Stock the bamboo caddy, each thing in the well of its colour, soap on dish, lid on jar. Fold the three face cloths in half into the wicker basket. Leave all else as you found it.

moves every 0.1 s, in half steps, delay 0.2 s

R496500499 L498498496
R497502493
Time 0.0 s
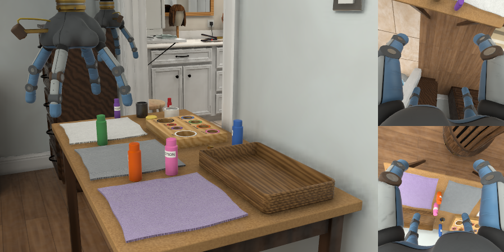C516 R441549475500600500514500599196t500390679i609500679m500609679r391500679e386486381 L419548687500600501485501401195t500610679i610500679m500390679r390500679e415478580

R495502489 L500500493 B501500502
R493502488500502500500 L504500491500502500500 B501501503
R493502486 L506500487 B501501505
R491502485500502500500 L510500485500502500500 B502501506
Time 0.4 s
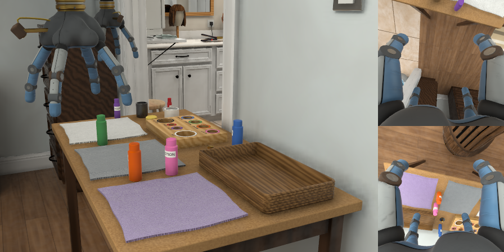C516 R441549475500600500515500599196t500390679i609500679m500609679r391500679e387486381 L419548687500600501485501401195t500610679i610500679m500390679r390500679e415478580

R489502481500504500500 L513500484500504500500 B503502508
R489502476500504500500 L518500480 B503502509
R489502473500504500500 L520502477500504500500 B503502511
R486502470500504500500 L522500474499506497500 B504503512
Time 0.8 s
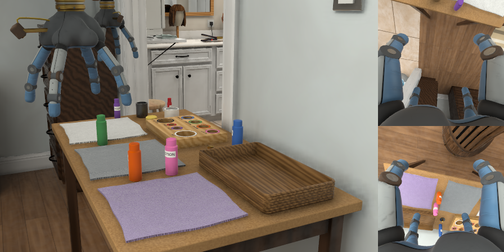C516 R440549475500600501515499599196t500390679i609500679m500609679r391500679e387486380 L419548687500600501485501401195t500610679i610500679m500390679r390500679e414479580

R483502467500504500500 L526500472499506497500 B505503514
R484502466498506499500 L529502471500504500500 B505503515
R484504463498508499500 L531500468499506502500 B505504516
R483502460500508500500 L532500466500508500500 B505504517
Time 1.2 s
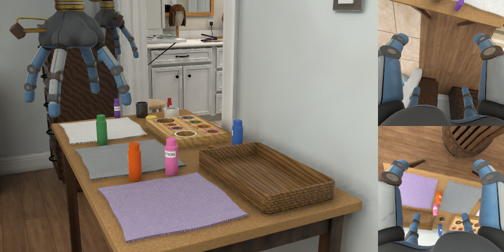C516 R440549475500600501515499599196t500390679i609500679m500609679r391500679e388487379 L420548687500600501485501401195t500610679i610500679m500390679r390500679e414481579

R481502459499506502500 L533500464500506500500 B506504518
R481502456499506502500 L537500462498506499500 B506504519
R480502454500508500500 L541500460498508499500e519486493 B507505520
R480502454500508500500 L542502458500508500500 B507505521
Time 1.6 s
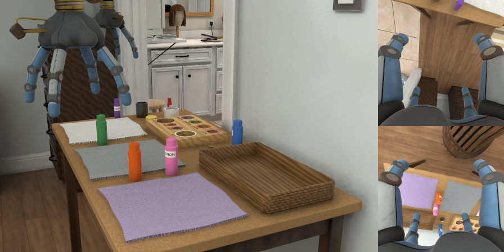C516 R440549475500600501515499599196t500390679i609500679m500609679r391500679e391487378 L420548687500600501485501401195t500610679i610500679m500390679r390500679e412482580

R479502452500508500500 L545500458500510500500 B507505522
R478502450497510501500 L543502456498510499500 B507505523
R479502448497510501500 L542500454498508499500 B507505523
R478502450500508500500 L545502453498508499500 B508505523
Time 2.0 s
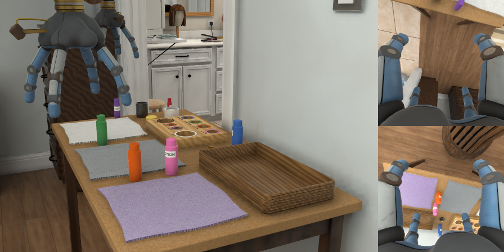C516 R440549475500600501515499599196t500390679i609500679m500609679r391500679e394486376 L420548687500600501484501401195t500610679i610500679m500390679r390500679e411483580

R477502447500510500500 L547500454500510500500 B508505524
R477502447500510500500 L548500452500510500500 B508505524
R477502447499510502500 L548502452498510499500e519488489 B507505524
R477502447499510502500 L548502452498510499500 B508506524
